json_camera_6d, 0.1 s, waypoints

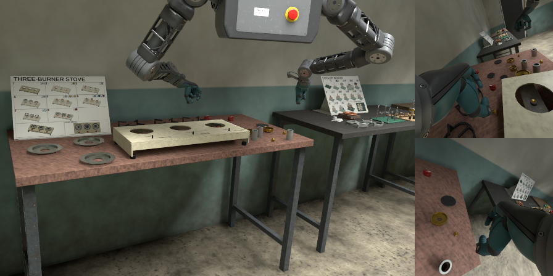R 475 -177 1878, -6 96 27, 20 -25 95, 16, tips 17 25 106, 17 69 107, 6 43 75, -10 41 66. L -61 -181 1809, 26 92 31, -59 40 -70, 15, tips 17 -26 107, 17 -68 108, 6 -43 74, -10 -40 66. Base. Camera 490, 6 -96 -27
{"right": {"position": [0.475, -0.177, 1.878], "rotation": [-0.978, -0.113, 0.173, 0.197, -0.250, 0.948], "gripper": 0.016, "thumb": [0.017, 0.025, 0.106], "index": [0.017, 0.069, 0.107], "middle": [0.006, 0.043, 0.075], "ring": [-0.010, 0.041, 0.066]}, "left": {"position": [-0.061, -0.181, 1.809], "rotation": [0.761, 0.001, -0.649, -0.595, 0.402, -0.696], "gripper": 0.015, "thumb": [0.017, -0.026, 0.107], "index": [0.017, -0.068, 0.108], "middle": [0.006, -0.043, 0.074], "ring": [-0.010, -0.040, 0.066]}, "base": [0.000, 0.000, 0.000]}

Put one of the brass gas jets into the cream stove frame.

{"right": {"position": [0.475, -0.177, 1.878], "rotation": [-0.978, -0.121, 0.172, 0.197, -0.247, 0.949], "gripper": 0.016, "thumb": [0.017, 0.026, 0.106], "index": [0.017, 0.069, 0.107], "middle": [0.006, 0.043, 0.074], "ring": [-0.010, 0.041, 0.066]}, "left": {"position": [-0.022, -0.178, 1.826], "rotation": [0.638, 0.086, -0.765, -0.743, 0.330, -0.583], "gripper": 0.015, "thumb": [0.017, -0.026, 0.107], "index": [0.017, -0.069, 0.108], "middle": [0.006, -0.043, 0.075], "ring": [-0.010, -0.040, 0.067]}, "base": [0.000, 0.000, 0.001]}
